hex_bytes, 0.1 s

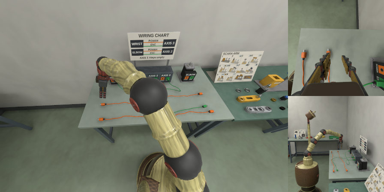R -321 598 474, -33 94 -5, -14 0 99, 42. Camera 702, 0 80 60, 100 0 0

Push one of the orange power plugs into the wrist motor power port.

7C87758B0800800800AE4
